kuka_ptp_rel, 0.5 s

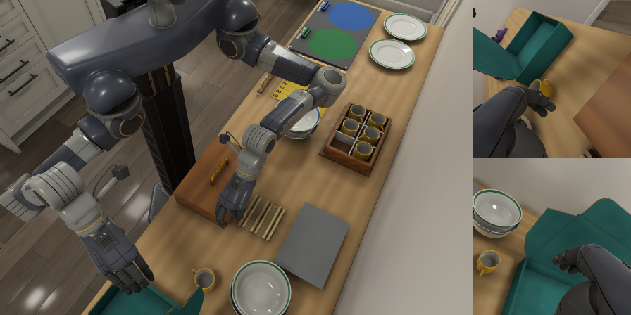R joints 90 76 -46 112 81 -100 12, 377 -402 1127, 0 0 -100, 100 0 0, 96, tips 15 -12 123, 21 106 124, 4 106 125, -13 107 122, -28 104 102. L joints 13 79 -84 98 73 -60 -3, 401 -116 979, 14 2 -99, -8 100 1, 83, tips 15 3 125, 24 -95 125, 6 -96 126, -10 -40 66, -21 -39 60. Torso joints 587. Base. Camera 690 -391 1877, -38 38 -84, 70 72 0

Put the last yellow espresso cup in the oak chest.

R: PTP_REL {A1 -0.09, A2 0.22, A3 0.17, A4 0.05, A5 0.16, A6 -0.13, A7 0.23}
L: PTP_REL {A1 -27.10, A2 0.67, A3 6.41, A4 -39.65, A5 14.17, A6 1.59, A7 -34.63}
L: GRIP(82.7)
SET_torso({t1 -1.0})
